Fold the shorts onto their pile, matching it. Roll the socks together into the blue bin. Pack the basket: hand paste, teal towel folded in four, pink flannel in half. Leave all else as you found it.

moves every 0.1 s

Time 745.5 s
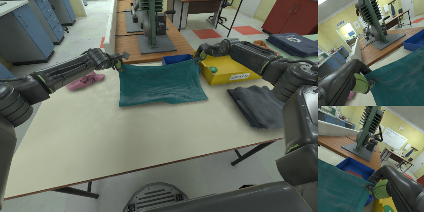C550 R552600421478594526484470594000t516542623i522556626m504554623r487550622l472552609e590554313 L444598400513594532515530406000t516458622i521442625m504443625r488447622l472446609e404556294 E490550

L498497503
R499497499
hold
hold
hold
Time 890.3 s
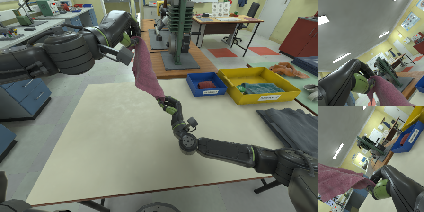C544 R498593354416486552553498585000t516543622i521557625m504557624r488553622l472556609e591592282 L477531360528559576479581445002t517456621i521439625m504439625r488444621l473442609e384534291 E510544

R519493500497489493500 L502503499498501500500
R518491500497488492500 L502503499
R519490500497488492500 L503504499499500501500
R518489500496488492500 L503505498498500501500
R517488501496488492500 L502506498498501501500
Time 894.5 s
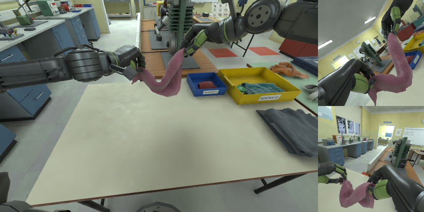C544 R517543362443581508478475594000t516543622i521557625m504556623r488553622l472556609e600516276 L478558362523582552466557425002t518457622i522440625m504441625r488446621l473443609e385536293 E510544

R493475502510501486500e480472495 L503507501497500502500
R492475501510501486500e478472494 L503507500496500502500
R492476501509501487500e479476495 L503507500497500501500
R493477501509501487500e481480496 L503507500497500501500
R495479501508500488500e482484496 L502506500497500502500
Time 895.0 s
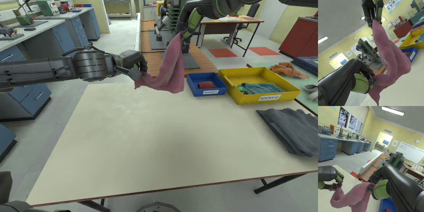C544 R514530365465590524471465589000t516543622i521557625m504556623r488553622l472556609e589503273 L479563362521586547465551422002t518457622i522440625m504441625r488446621l473443609e387536295 E510544

R496482501507500490500 L503505501
R497489499 L502502500499500501500
hold
R501499499500500500500
hold
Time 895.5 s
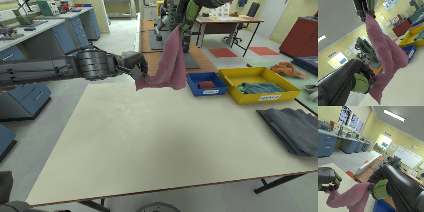C544 R513527365471591529469463587000t516543622i521557625m504556623r488553622l472556609e585499272 L479564363520587545464550421002t518457622i522440625m504441625r488446621l473443609e388535296 E510544

hold
hold
L501498498
R501498498 L502498498
hold
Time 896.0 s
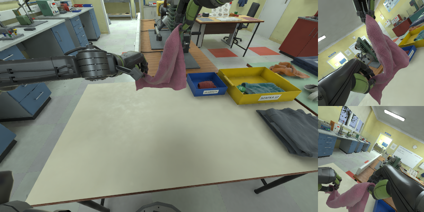C544 R513527365471591528469463587000t516543622i521557625m504556623r488553622l472556609e585499272 L479564362520587546464550421002t518457622i522440625m504441625r488446621l473443609e388535296 E510544

hold
hold
hold
hold
Lt499492497i499508497m500503498r500499500l500499500
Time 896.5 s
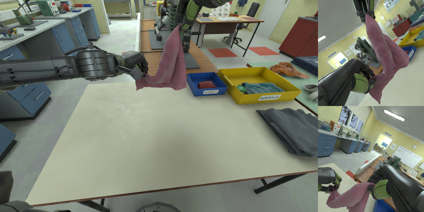C544 R513526365471591528469463587000t516543622i521557625m504556623r488553622l472556609e585499272 L479564362520587546464550421002t518457622i522440625m504441625r488446621l473443609e388535296 E510544

Lt498502500i499503499m500500499r500495501l500495500
Lt497510502i499498500m500497500r500492500l500494500
Lt497512502i500498500m500497500r500492500l500493500
Lt498512502i500497500m500497501
Lt499505500
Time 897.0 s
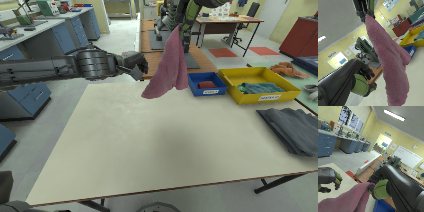C544 R513526365471591528469463587000t516543622i521557625m504556623r488553622l472556609e585499272 L479564362520587546464550421017t515470624i521438625m504437625r488437621l473435610e388535296 E510544

Lt500501500
Lt500502500i500497500m500497500r500497500l500496500
Lt500503500i500496500m500496500r500496500
Ll500496500
hold
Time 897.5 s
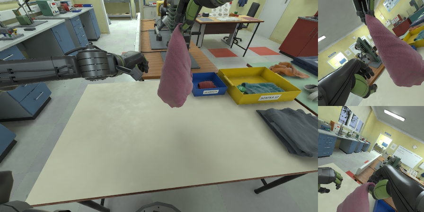C544 R513527365471591528469463587000t516543622i521557625m504556623r488553622l472556609e585499272 L479564362520587546464550421024t514472624i521434625m504433626r488433621l473431610e388535296 E510544

Lt501504500i500497500m500497500r500497500l500497500
Lt501505500i500496500m500496500r500496500l500496500
hold
Lt500502500
hold
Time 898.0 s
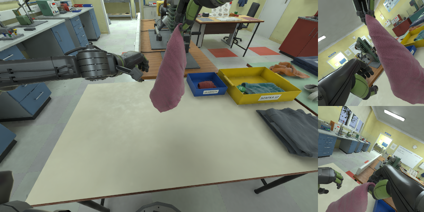C544 R513527365471591528469463587000t516543622i521557625m504556623r488553622l472556609e585499272 L479564362520587546464550421033t515477624i521430625m504429626r488429621l473427610e388535296 E510544

hold
hold
hold
hold
hold
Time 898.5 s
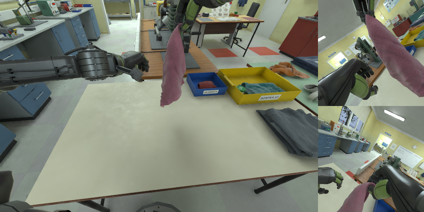C544 R513527365471591528469463587000t516543622i521557625m504556623r488553622l472556609e585499272 L479564362520587546464550421033t515477624i521429625m504429626r488429621l473427609e388535296 E510544

L490502497496501496500t500504500i500496500m500496500r500497500l500496500
L480504494492502493500t500507500i500493500m500493500r500494500l500493500
L475505493491503491500t500506500r500494500
L475506493490504490500
L477508494489504489500
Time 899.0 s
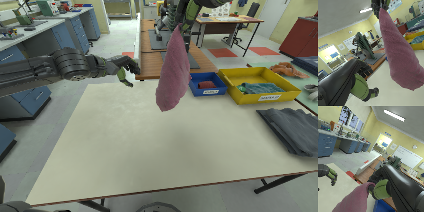C544 R513526365471591528469463587000t516543622i521557625m504556623r488553622l472556609e585499272 L469567359535588531467542416046t515483624i521423625m504423626r488422621l473420610e379540286 E510544

L479508495489504489500t500505500i500495500m500495500r500495500l500495500
L482508497489503488500
L485509499489501487500
L487510500489501486500i500499500
L488510500489501485500
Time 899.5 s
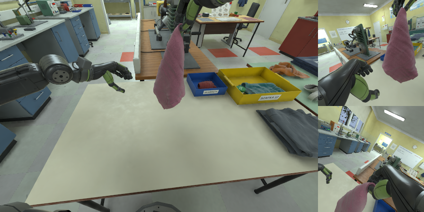C544 R513527365471591528469463587000t516543622i521557625m504556623r488553622l472556609e585499272 L461572358557581511472532410055t515488624i521418625m504418626r488418621l473415610e373547277 E510544

L489509500490500485500
L490509499490500486500
L492510499490501486500
L493510499490501486500
L494510500491500487500
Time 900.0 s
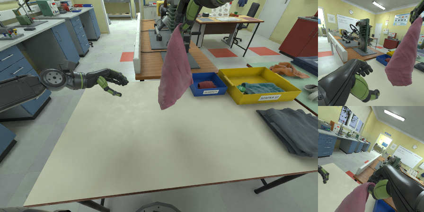C544 R513527365471591528469463587000t516543622i521557625m504556623r488553622l472556609e585499272 L457577358577563497479522405055t515488624i521418625m504418626r488418621l473415610e371552274 E510544

L496509500491500488500
L498508499492501489500
L499507499493501490500
L500503499496500494500
hold
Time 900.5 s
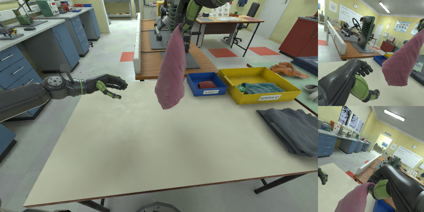C544 R513527365471591528469463587000t516543622i521557625m504556623r488553622l472556609e585499272 L456580358586549490481514403055t515488624i521418625m504418626r488418621l473415610e372555274 E510544

hold
hold
hold
hold
hold
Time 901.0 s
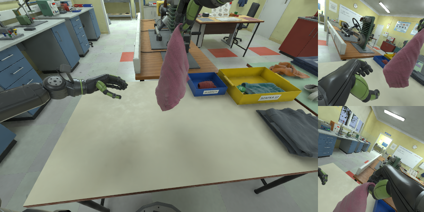C544 R513526365471591528469463587000t516543622i521557625m504556623r488553622l472556609e585499272 L456581358586549490481514403055t515488624i521418625m504418626r488418621l473415610e371555274 E510544

hold
hold
hold
hold
hold
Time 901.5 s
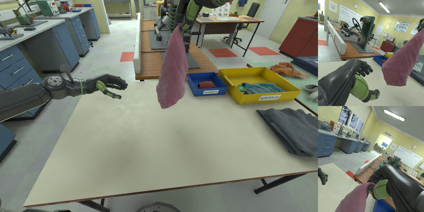C544 R513527365471591528469463587000t516543622i521557625m504556623r488553622l472556609e585499272 L456580358586549490481514403055t515488624i521418625m504418626r488418621l473415610e371555274 E510544

hold
hold
hold
hold
hold
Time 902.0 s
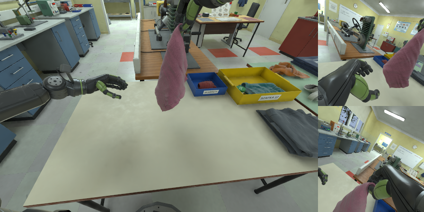C544 R513527365471591528469463587000t516543622i521557625m504556623r488553622l472556609e585499272 L456580358586549490481514403055t515488624i521418625m504418626r488418621l473415610e371555274 E510544

hold
hold
hold
hold
hold
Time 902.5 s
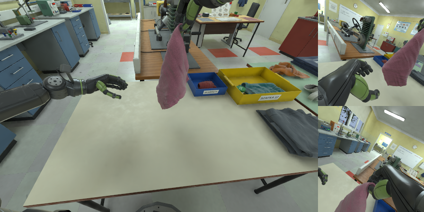C544 R513527365471591528469463587000t516543622i521557625m504556623r488553622l472556609e585499272 L456580358586549490481514403055t515488624i521418625m504418626r488418621l473415610e371555274 E510544

hold
hold
hold
hold
hold
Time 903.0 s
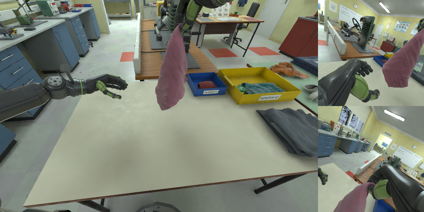C544 R513527365471591528469463587000t516543622i521557625m504556623r488553622l472556609e585499272 L456580358586549490481514403055t515488624i521418625m504418626r488418621l473415610e371555274 E510544

hold
hold
hold
hold
hold
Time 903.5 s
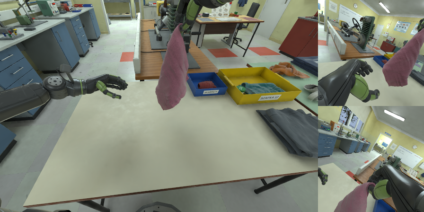C544 R513527365471591528469463587000t516543622i521557625m504556623r488553622l472556609e585499272 L456580358586549490481514403055t515488624i521418625m504418626r488418621l473415610e371555274 E510544

hold
hold
hold
hold
hold
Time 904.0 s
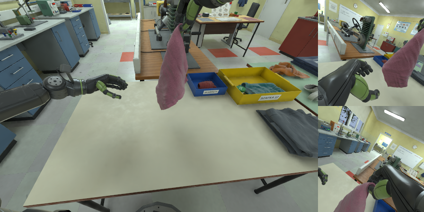C544 R513527365471591528469463587000t516543622i521557625m504556623r488553622l472556609e585499272 L456580358586549490481514403055t515488624i521418625m504418626r488418621l473415610e371555274 E510544

hold
hold
hold
hold
hold
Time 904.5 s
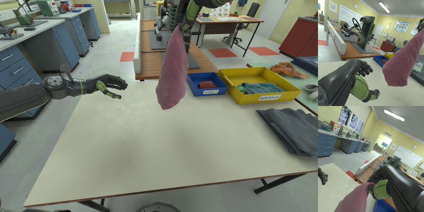C544 R513527365471591528469463587000t516543622i521557625m504556623r488553622l472556609e585499272 L456580358586549490481514403055t515488624i521418625m504418626r488418621l473415610e371555274 E510544

hold
hold
hold
hold
hold
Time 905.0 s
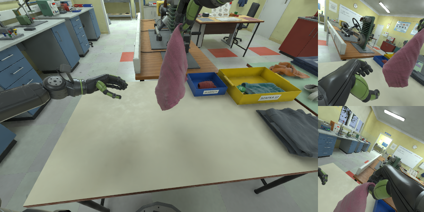C544 R513527365471591528469463587000t516543622i521557625m504556623r488553622l472556609e585499272 L456580358586549490481514403055t515488624i521418625m504418626r488418621l473415610e371555274 E510544

hold
hold
hold
hold
hold
